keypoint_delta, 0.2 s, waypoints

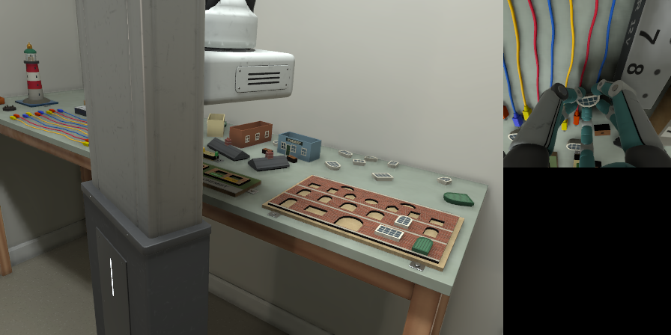R -443 377 1352, 0 100 0, 99 0 14, 25, tips 0 -18 147, 23 -8 147, 14 20 147, -12 15 147, -23 -8 147. Base. Camera 1244, 2 35 94, 100 -6 0

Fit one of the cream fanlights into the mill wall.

R500500500504500500495500500t500504500i497501499m498498499r502499499l502501499 B500500500
